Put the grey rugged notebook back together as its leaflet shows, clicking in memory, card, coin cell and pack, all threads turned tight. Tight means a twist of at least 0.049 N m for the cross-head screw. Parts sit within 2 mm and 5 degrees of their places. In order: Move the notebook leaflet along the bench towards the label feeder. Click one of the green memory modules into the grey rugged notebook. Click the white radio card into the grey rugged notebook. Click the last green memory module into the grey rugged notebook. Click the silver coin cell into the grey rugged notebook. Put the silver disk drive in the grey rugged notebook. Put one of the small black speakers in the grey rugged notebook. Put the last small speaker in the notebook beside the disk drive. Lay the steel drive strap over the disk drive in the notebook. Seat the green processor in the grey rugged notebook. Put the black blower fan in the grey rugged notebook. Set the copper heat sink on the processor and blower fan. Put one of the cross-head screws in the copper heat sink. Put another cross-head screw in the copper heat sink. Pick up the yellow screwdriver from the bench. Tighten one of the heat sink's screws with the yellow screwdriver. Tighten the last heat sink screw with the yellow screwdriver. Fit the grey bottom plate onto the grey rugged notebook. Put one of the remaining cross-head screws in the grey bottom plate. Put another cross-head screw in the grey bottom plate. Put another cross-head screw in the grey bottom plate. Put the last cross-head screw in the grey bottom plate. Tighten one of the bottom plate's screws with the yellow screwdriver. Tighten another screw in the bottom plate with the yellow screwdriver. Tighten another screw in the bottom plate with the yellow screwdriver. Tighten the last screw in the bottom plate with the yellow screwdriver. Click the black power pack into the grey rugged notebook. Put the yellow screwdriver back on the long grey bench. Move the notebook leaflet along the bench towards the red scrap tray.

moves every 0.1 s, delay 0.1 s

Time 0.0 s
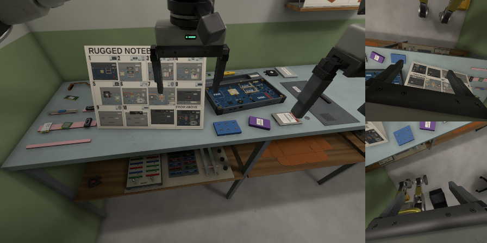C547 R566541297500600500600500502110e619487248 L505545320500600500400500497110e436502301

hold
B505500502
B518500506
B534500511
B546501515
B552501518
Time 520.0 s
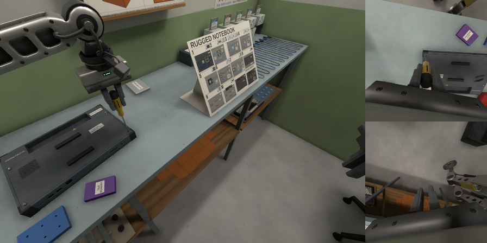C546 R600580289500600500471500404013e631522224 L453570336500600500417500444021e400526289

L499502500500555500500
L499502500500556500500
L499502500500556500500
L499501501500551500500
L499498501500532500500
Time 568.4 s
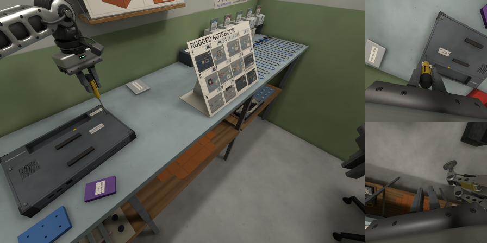C546 R600580289500600500471500404013e631522224 L426571359500600500449500414024e403523291

L500501500500555500500
L499501500500555500500
L499501500500551500500
L499498500500532500500
L500496500500508500500
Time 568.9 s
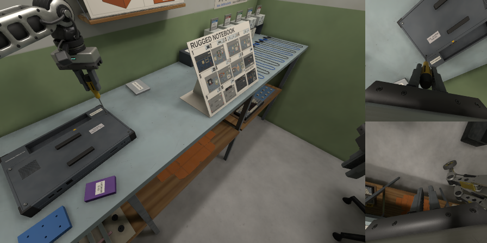C546 R600580289500600500471500404013e631522224 L425571359500600500400500503024e403523291

L501495500500479500500e501494501
L501497500500457500500
L501499501500447500500
L501500501500446500500
L501500501500446500500
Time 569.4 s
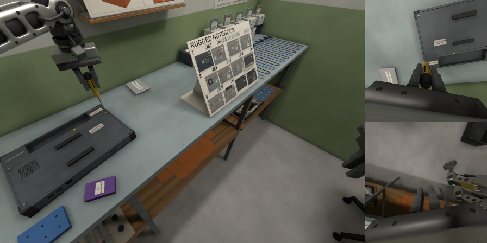C547 R600580289500600500471500404013e631522224 L425569359500600500410500456024e403521291

L500500501500445500500
L500500501500445500500
L500500501500445500500
L500500501500445500500
L500500501500445500500
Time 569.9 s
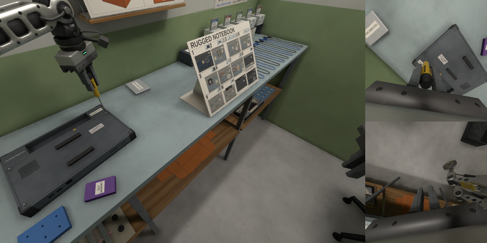C547 R600580289500600500471500404013e631522224 L426569360500600500501500400024e404522291

L500499501500446500500
L499499501500446500500
L499500501500445501500
L499500500500445501500
L499500500500445500500
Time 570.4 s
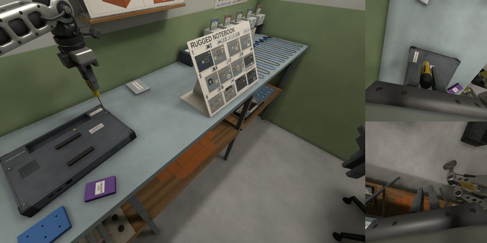C547 R600580289500600500471500404013e631522224 L425569360500600500585500448024e404522292

L499500500500445500500
L499500500500446500500e500497500
L499500500500446500500
L499500499500445500500
L499500499500445500500
